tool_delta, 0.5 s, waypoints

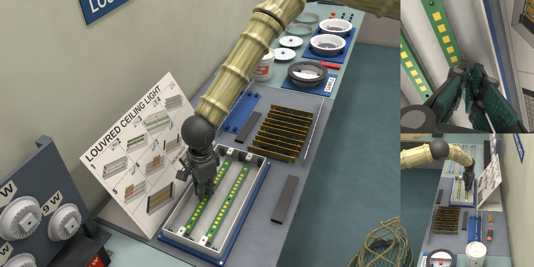R -49 776 628, 0 100 0, -46 0 89, 7. Camera 812, -5 66 75, 100 8 0

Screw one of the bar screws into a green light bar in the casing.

R491511501500500631493
